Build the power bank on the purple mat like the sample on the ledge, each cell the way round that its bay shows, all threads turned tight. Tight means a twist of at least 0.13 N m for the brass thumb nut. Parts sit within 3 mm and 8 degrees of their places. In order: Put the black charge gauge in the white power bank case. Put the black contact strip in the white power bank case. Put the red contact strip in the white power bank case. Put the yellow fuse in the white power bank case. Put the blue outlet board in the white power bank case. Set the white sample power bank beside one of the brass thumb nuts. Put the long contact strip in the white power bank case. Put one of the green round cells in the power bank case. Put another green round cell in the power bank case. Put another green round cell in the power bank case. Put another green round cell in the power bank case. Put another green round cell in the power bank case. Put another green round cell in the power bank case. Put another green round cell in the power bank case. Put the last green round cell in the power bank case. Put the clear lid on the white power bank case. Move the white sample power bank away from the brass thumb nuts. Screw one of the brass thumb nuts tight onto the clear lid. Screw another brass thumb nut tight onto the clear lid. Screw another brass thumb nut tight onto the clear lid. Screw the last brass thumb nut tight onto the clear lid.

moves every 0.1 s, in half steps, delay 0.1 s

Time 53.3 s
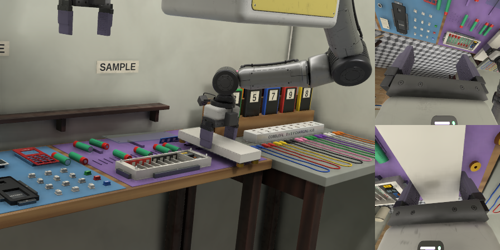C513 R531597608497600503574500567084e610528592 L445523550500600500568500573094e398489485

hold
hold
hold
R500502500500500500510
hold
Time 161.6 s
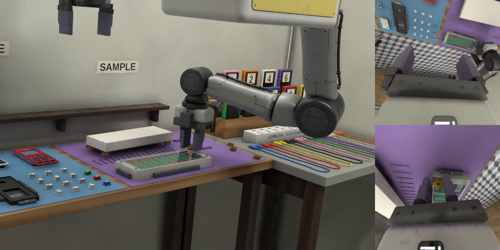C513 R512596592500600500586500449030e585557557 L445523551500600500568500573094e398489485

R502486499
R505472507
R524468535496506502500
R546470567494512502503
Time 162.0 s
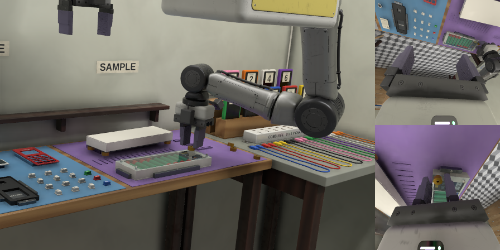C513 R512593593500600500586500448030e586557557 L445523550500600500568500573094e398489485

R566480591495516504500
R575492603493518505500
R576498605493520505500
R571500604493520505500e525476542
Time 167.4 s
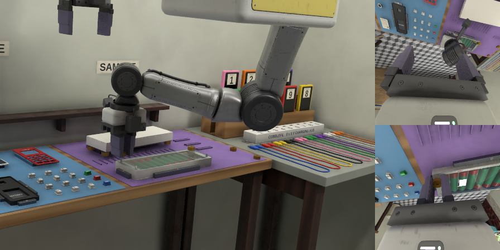C513 R469593554500600501575500567018e550557563 L445523551500600500568500573094e398489485

R499502498
hold
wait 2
R502500499
R502502499
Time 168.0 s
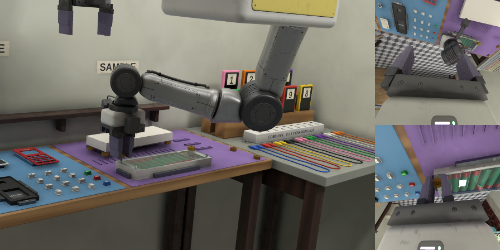C513 R469594554500600500574500567018e550557563 L445523551500600500568500573094e398489485

R504504498
R502506499e501498506
R502506499
R501504502
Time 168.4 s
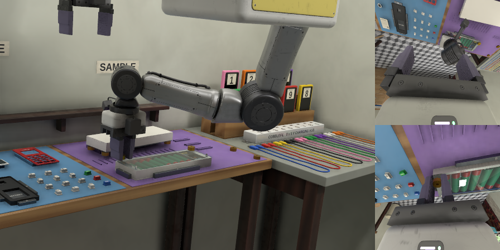C513 R469595553500600500574500567018e550557563 L445523550500600500568500573094e398489485

R500502500
hold
hold
R500502500499500498510
R500502500499500498504
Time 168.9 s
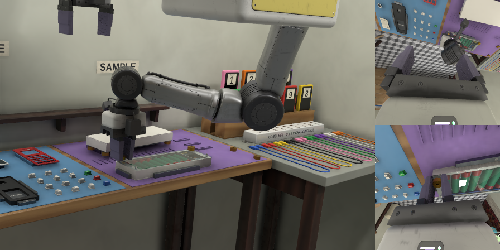C513 R470595553500600500574500567018e550557563 L445523551500600500568500573094e398489485

hold
hold
R494500511
R482502534
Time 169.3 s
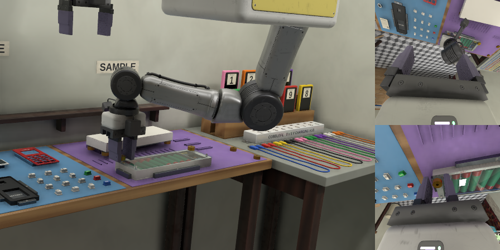C513 R470596554501600500574500567026e550557563 L445523550500600500568500573094e398489485

R476502534
R477502512
R500500476
R538500438
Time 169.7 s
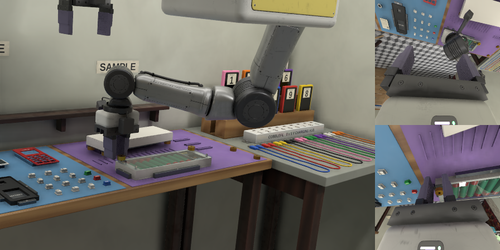C513 R465596558501600500575500567022e546556565 L445523551500600500568500573094e398489485

R555502437
R543502468
R504500520
R461500565
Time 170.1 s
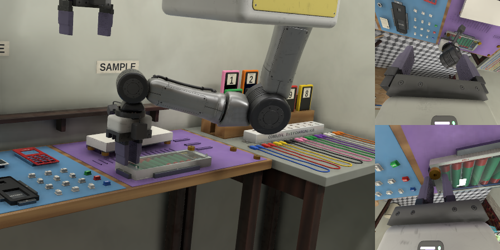C513 R474596549500600500574500567022e554558561 L445523550500600500568500573094e398489485

R444498561
R458498529
R496500480
R538500438e534512479
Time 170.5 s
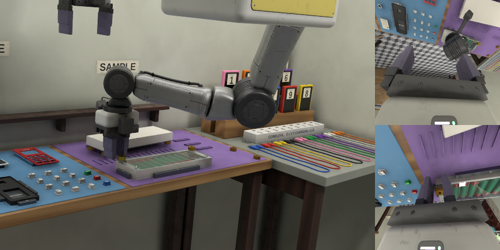C513 R465596558500600500574500567022e546556564 L445523551500600500568500573094e398489485

R555502437e551512482
R543502468
R505500517498500501500
R462500562
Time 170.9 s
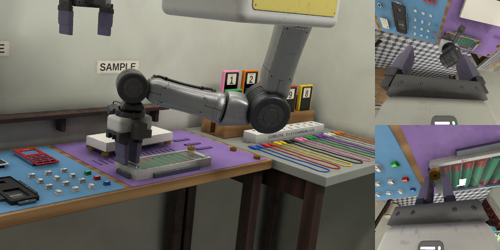C513 R474596550500600500574500567022e554558562 L445523550500600500568500573094e398489485

R444498561
R458498529
R496498480
R540502437
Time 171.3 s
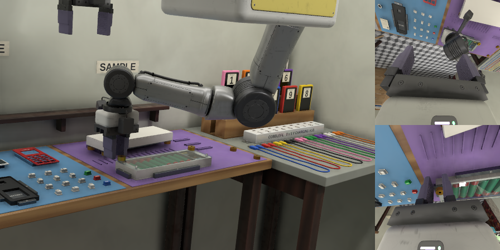C513 R465596558500600500574500567022e546556565 L445523551500600500568500573094e398489485

R555502437
R543502468
R503500518
R462500562
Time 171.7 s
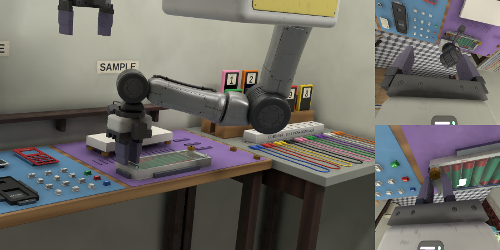C513 R474596550500600500574500567022e554558561 L445523550500600500568500573094e398489485

R444498561
R458498529
R496498480
R538500438e533512479
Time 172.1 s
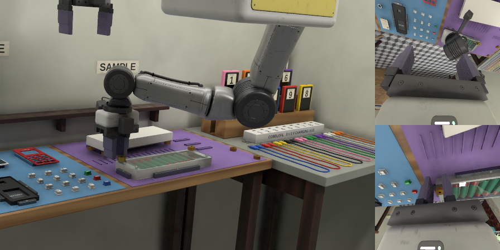C513 R465596558500600500574500567022e546556564 L445523551500600500568500573094e398489485

R555502437
R543502468
R505500517
R462500562
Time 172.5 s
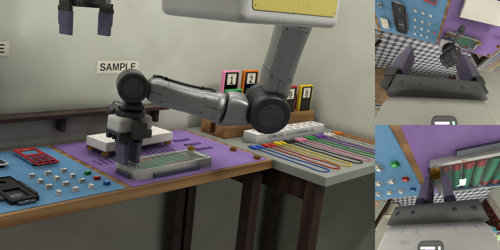C513 R474596550500600500574500567022e554558562 L445523550500600500568500573094e398489485

R444500561
R456498530
R496498480
R540500437
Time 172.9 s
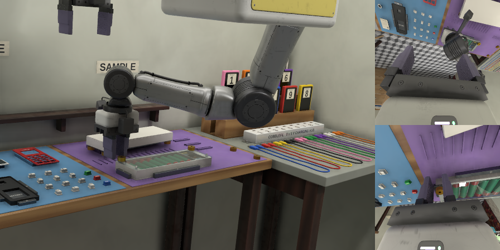C513 R465596558500600500574500567022e546556565 L445523551500600500568500573094e398489485

R557502436
R543502468
R504502520
R462500562
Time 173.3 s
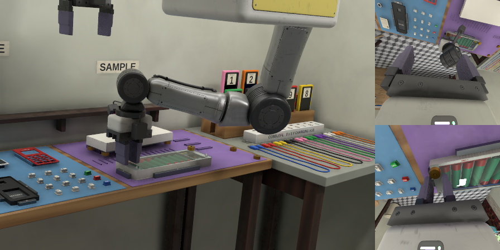C513 R474596550500600500574500567022e554558561 L445523550500600500568500573094e398489485

R444500561e450484530
R458498529
R489498490
R522500466
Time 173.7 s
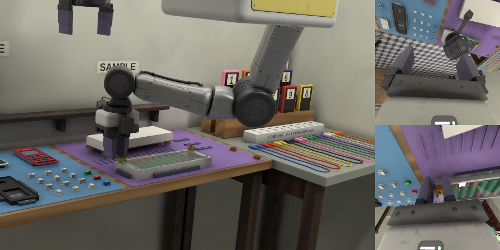C513 R465596558500600500574500567022e546556565 L445523551500600500568500573094e398489485

R534502472
R519502483
R504500498
hold
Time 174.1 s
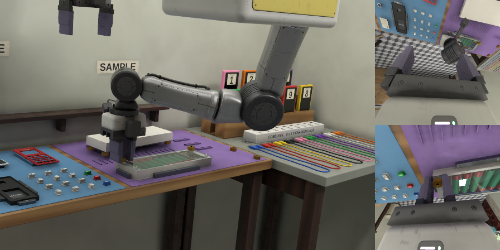C513 R469596553500600500574500567022e550557563 L445523550500600500568500573094e398489485

hold
R493500518
R482500534
R476500521
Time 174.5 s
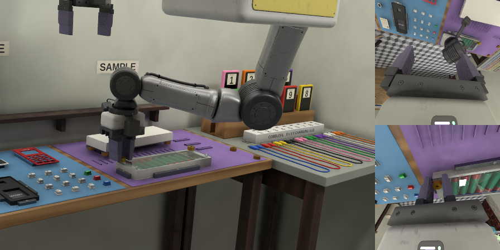C513 R468596556500600500574500567023e550557564 L445523550500600500568500573094e398489485

R485500496
R516500461
R544500442
R546500454
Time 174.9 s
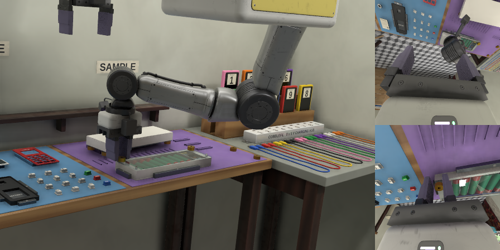C513 R469596554500600501574499567023e548557564 L445523551500600500568500573094e398489485

R525500493
R484500538
R454500559
R455500543
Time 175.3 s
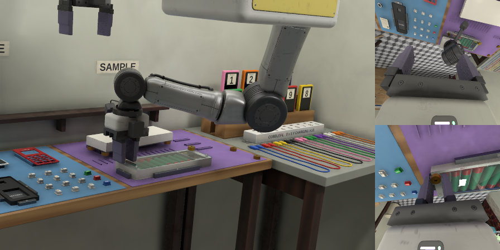C513 R470596554500600500574500567022e552557563 L445523550500600500568500573094e398489485

R476498504
R515500459e510506489
R546500439
R546502456
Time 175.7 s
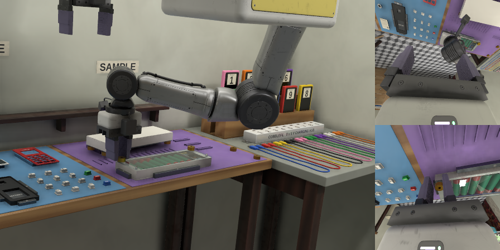C513 R468596554500600501574499567023e548557564 L445523551500600500568500573094e398489485

R526502491
R485500537
R454498561
R454498544
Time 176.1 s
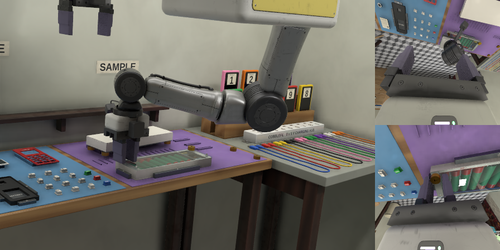C513 R472596552500600499574500567023e552557563 L445523550500600500568500573094e398489485

R475498507
R516500461
R546502439
R546502456
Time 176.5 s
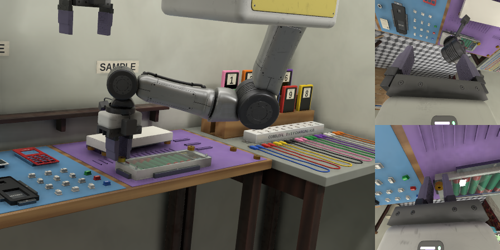C513 R467596555500600500574499567023e548557564 L445523551500600500568500573094e398489485

R526502491
R495500519
R473498527500500500478
R474498520
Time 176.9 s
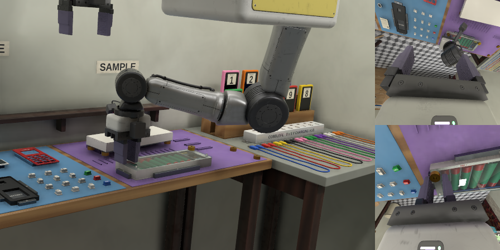C513 R472596552500600500574500567022e553558562 L445523550500600500568500573094e398489485

hold
hold
hold
hold
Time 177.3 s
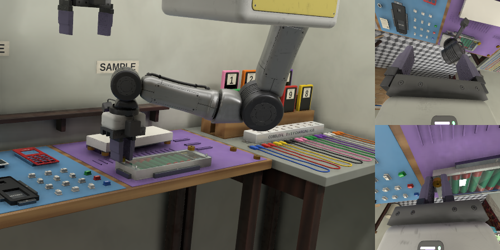C513 R469596554500600500574500567018e550557563 L445523551500600500568500573094e398489485

R500500500500506500500
R500500500500538500500
R500500500500574500500
R499500498500592500500e502512440
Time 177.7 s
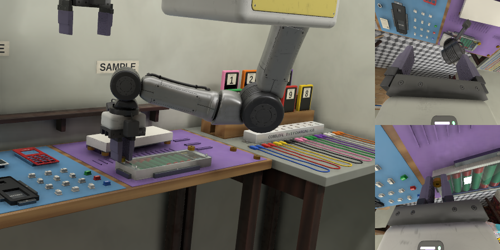C513 R469596554500600500585500552018e550558561 L445523551500600500568500573094e398489485

R499500498500596500500
R499500498500596500500
R499500498500590500500
R500500500501558502500
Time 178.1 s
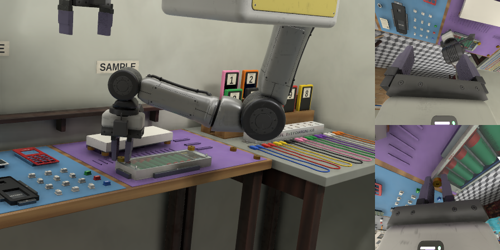C513 R469596554500600500599499487019e550560547 L445523551500600500568500573094e398489485

R500500500501524502500
hold
hold
R500500500500526500500
